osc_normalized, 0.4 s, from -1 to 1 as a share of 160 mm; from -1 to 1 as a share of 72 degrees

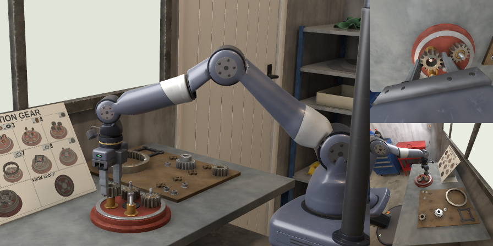R 574 330 88, 0 0 -100, 22 -98 0, 54. Base. Camera -532 1414 673, 60 -76 -25, -78 -62 2

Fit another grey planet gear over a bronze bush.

[-0.004, 0.001, -0.164, 0.000, 0.000, 0.000, 0.20, 0.000, 0.000, 0.000]
